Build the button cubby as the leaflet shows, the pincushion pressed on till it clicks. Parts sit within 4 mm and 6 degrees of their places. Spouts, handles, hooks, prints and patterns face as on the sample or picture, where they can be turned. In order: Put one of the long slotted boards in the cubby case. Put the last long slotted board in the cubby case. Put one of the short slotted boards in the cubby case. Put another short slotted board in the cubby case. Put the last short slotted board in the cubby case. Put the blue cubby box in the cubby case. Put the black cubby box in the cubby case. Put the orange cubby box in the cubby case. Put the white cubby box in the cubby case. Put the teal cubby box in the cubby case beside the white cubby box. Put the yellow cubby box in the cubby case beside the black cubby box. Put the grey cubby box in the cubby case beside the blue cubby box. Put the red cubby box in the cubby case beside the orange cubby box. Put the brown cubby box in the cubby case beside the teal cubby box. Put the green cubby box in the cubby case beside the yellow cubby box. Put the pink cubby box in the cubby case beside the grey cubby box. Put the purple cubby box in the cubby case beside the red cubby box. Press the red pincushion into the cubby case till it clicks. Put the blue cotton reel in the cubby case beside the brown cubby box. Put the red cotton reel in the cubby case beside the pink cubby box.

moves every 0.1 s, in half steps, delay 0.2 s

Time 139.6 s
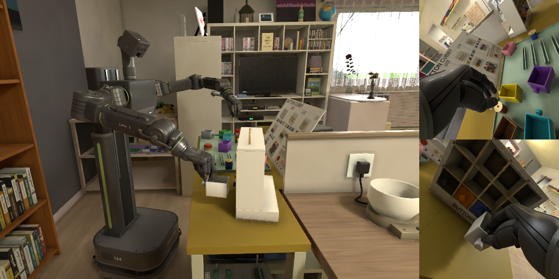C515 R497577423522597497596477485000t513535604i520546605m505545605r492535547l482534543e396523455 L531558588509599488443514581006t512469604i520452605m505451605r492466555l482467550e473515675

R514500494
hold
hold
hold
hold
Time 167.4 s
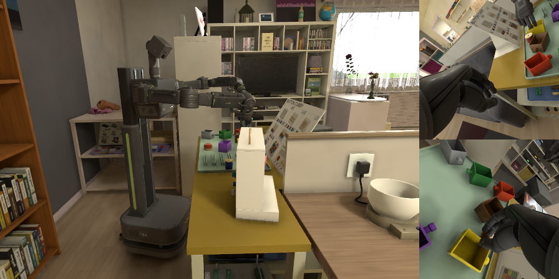C515 R543582578499598483507517598011t513528605i520551605m505551606r492533556l482533550e473528545 L559558671508599489441514580006t512469604i520452605m505451605r492466555l482467550e483521740

R497522494
R496528495
R497526496
R496520498t500504500i500497500m500496500
R496512498t500506500i500495500m500494500
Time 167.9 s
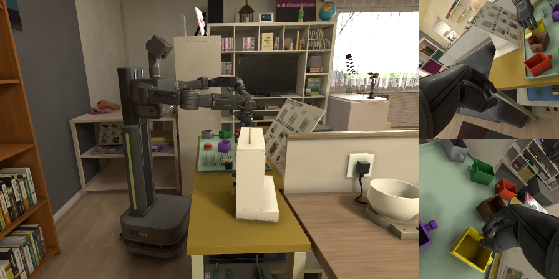C515 R543585577499598483507517598011t513528605i520551605m505551606r492533556l482533550e473530545 L559558671508599489441514580006t512469604i520452605m505451605r492466555l482467550e483521740

Rt500506500i500495500
Rt500506500i500495500m500494500
Rt500503500i500495500m500499500
Rt500505498i500498499m500497498
R498498499t501510496i499497498m500495497r500500498l500500499
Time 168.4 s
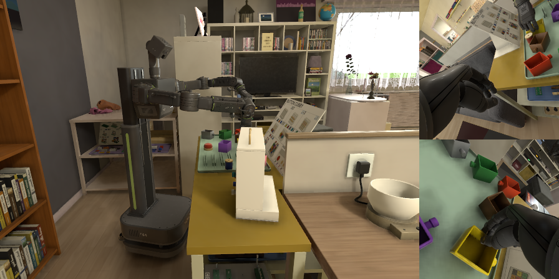C515 R543588577499598483507517598001t513532605i520546606m505546606r492533556l482533550e473531545 L559558671508599489441514580006t512469604i520452605m505451605r492466555l482467550e483521740

R498492499501508498500t501515494i498495497m499493496l500500498
R498480499501522498500r500500497l501500498
R496462498500542500500i498493497m499493496l501500498
R497446496500562500500r500500498l501501498e478460461
R500432491500580500500r500500498l500500498e473442458
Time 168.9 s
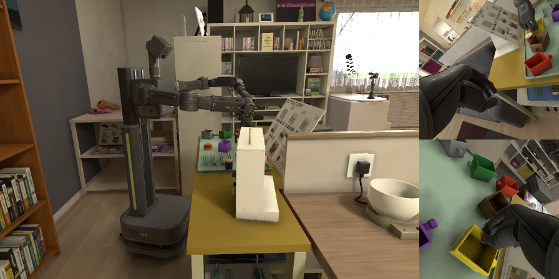C515 R543587577498598483512517598000t513534605i520546605m505545605r492533554l482533548e472531544 L559558671508599489441514580006t512469604i520452605m505451605r492466555l482467550e483521740

R503422486501590498500
R504422480501598498500t502514495i499494498r500500498l500500498
R507428474502602501500
R508448472502604501500m500494497r500500498l500501498
R508470472503604499500e489448499
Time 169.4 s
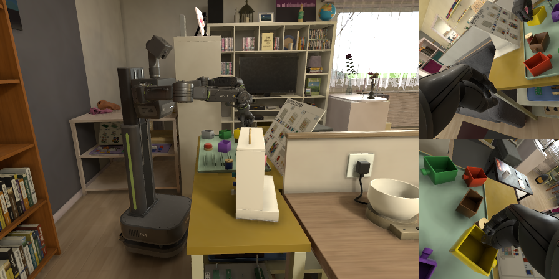C515 R544573575489598486564518575000t513534605i519545605m505545605r492533551l482533546e466519535 L559558671508599489441514580006t512469604i520452605m505451605r492466555l482467550e483521740

R506496472501604498500
R507520470501606498500i499493497r500501499l500501499
R507548470500606500500
R506568472500606500500e528508533
R504582475500602500500e535518541
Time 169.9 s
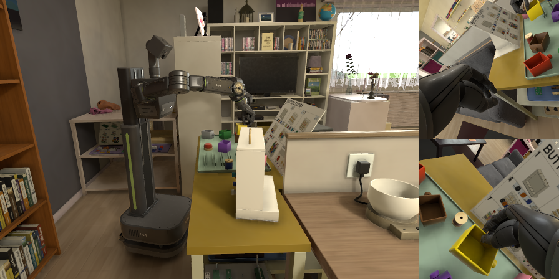C515 R545568569483599499598517506000t513534605i520546605m505545605r492533549l482534544e463508534 L559558671508599489441514580006t512469604i520452605m505451605r492466555l482467550e483520740

R502582479500598500500t501514494r499501499e540524549
R501566485498592499500e538532548
R500546491498582499500e533530545
R497528496498564499500e527522539
R496516498500544500500t501510496i499495498m500495498r500501499
